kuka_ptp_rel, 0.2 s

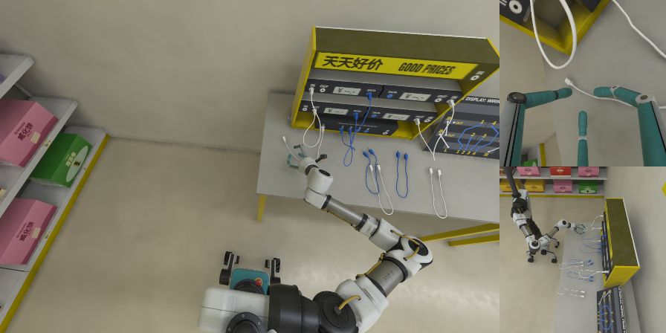R joints 67 57 -80 120 21 -52 -115, 716 -155 56, 77 25 -59, -57 -17 -81, 42, tips 0 -27 199, 24 14 199, -24 14 200. Torso joints 256. Base. Camera 146 0 961, 45 7 -89, 14 -99 -1

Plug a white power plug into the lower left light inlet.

PTP_REL {A1 3.29, A2 -5.70, A3 -0.96, A4 -7.14, A5 5.41, A6 1.27, A7 -4.81}
GRIP(42.2)
